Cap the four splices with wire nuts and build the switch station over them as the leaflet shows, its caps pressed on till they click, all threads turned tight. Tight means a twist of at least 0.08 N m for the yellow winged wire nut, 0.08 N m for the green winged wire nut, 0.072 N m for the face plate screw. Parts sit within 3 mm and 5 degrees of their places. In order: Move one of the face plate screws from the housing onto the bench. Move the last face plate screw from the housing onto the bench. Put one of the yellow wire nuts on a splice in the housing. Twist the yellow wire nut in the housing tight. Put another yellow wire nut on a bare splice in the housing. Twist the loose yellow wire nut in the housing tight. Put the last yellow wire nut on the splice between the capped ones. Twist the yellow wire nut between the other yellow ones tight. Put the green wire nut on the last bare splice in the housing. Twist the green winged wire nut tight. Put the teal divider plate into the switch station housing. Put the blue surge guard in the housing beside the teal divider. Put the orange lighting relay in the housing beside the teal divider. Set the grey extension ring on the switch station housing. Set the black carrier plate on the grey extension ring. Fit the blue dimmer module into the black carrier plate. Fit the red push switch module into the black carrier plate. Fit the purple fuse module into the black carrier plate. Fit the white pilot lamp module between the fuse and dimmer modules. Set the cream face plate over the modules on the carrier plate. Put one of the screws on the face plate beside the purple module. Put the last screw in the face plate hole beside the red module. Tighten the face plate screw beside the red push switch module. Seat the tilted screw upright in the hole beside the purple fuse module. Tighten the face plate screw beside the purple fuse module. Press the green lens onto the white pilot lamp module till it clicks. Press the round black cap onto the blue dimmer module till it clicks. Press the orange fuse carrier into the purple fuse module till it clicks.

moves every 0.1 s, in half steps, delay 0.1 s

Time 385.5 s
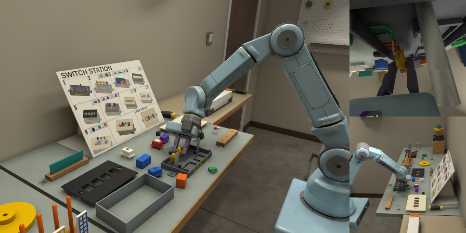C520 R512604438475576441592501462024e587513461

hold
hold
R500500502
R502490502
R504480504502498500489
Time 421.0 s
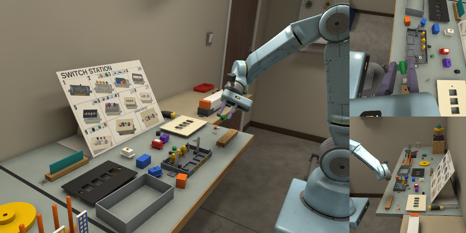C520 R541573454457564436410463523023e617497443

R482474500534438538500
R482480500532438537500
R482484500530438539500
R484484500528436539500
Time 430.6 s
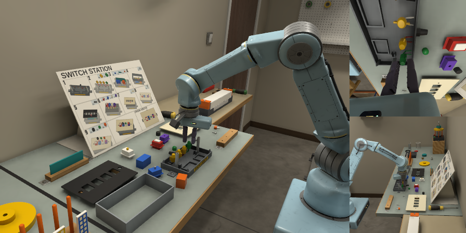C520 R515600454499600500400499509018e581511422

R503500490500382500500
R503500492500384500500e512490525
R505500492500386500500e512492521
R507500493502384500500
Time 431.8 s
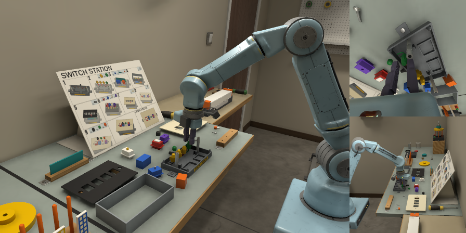C520 R519600452499600500578500437018e589507440

R503500506500392500500
R501500508500394500500
R501500508502394500500e504500517
R499500508500394502500
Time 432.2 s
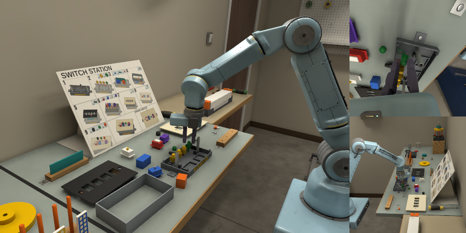C520 R520600454499600500599501511018e590507445

R497500506500392500500
R497500510500400500500
R496500504500428500500
R498500504500454500500
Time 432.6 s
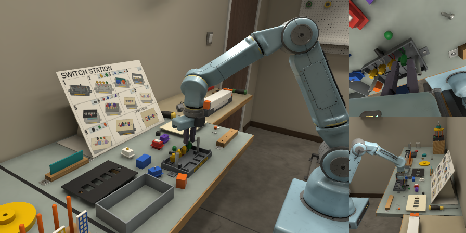C520 R519600455499600499569501573018e591508450

R498502502500468500500
R498502502500468500500
R498500502500468500500
R498500500500470500500e502504520
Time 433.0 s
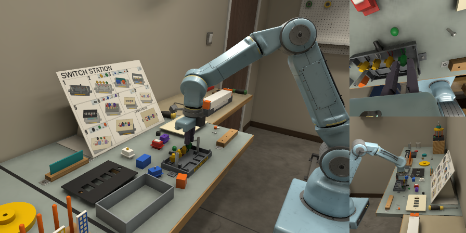C520 R519600455499600499549501587018e590508452

R498502502500470500500e504510545
R498502502500470500500e504518565
R498502502500470500500e503524575
R498504500500470500500e500532578
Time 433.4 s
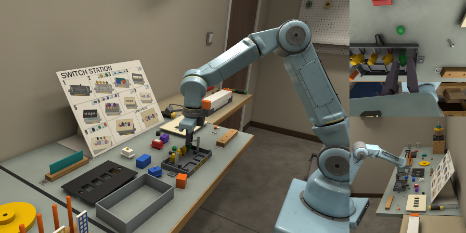C520 R518600456499600499527501596018e591512464

R496504500500470500500e498542584
R496504498500470498500e495554594
R498504500500470500500e490572603
R498510500500480502500e490562577
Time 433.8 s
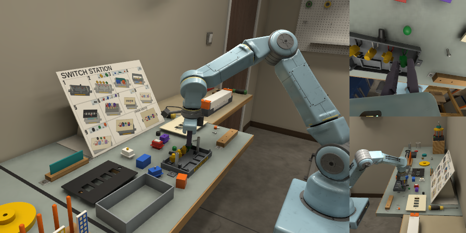C520 R518601456500600499505501600018e590523484

R498518500500494502494e491534533
R499516494e491512507
R498508496500502500500e494502499
R502502498500530500500e499494494
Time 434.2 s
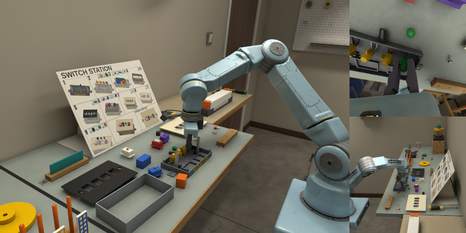C520 R518604455499600499503501600014e589527488

R504504498500566500497
R506504499500590498500e505462454
R506504497500600500500e506452436
R504502496500606500500
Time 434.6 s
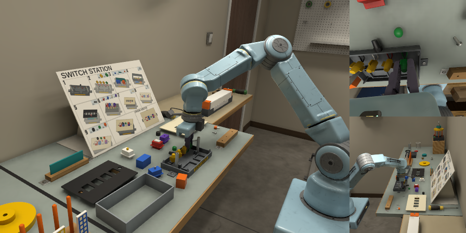C520 R519604455499600500559501581013e590521481

R505502494500608500500
R503502494500610500500
R501502494500610500500
R501502492500608500500
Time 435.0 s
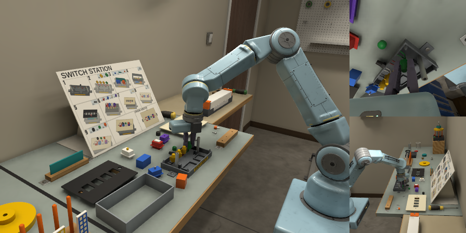C520 R520604454499600499599501513013e591516473

R499502494500606502500
R497502494500608502500
R495502493500610500500
R492500495500608500500
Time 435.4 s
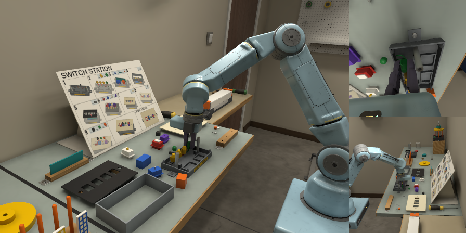C520 R519604452499600500578500438013e590513465

R492500495500610500500
R490500497500612500500
R490500499500612502500
R490500501500614502500e492496477
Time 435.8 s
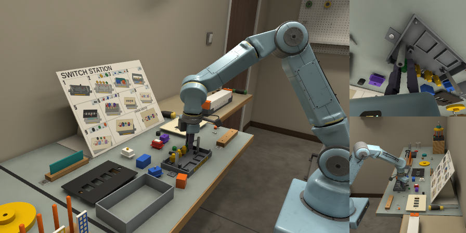C520 R518604452499600500507500400013e589511457

R490500503498614502500
R489500505498612500500
R491500505500612500500
R493500507500612500500
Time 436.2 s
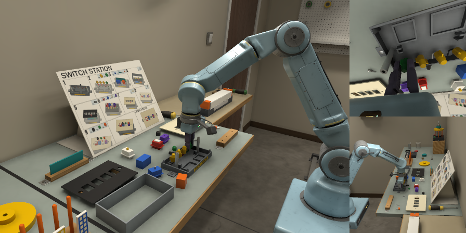C520 R517604452500600499430499429013e587510452

R493500509500614502500
R495500510500614500500
R497500510500614500500
R499500510500612500500
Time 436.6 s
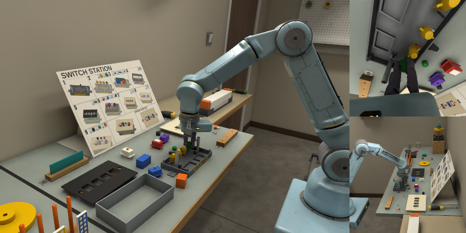C520 R516605453500600499400500506013e585510446

R501500510500612502500
R503500510500614502500e500498482
R505500509500614500500
R505500507498612500500
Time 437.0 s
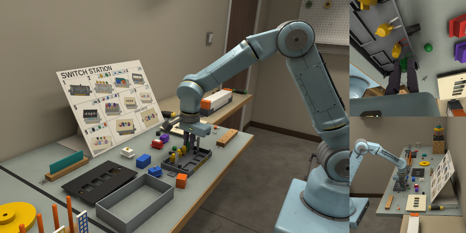C520 R517605454499600500438500578013e585509441

R506498505498614500500
R508498503500612500500
R506498503500602500500
R506498501500584500500
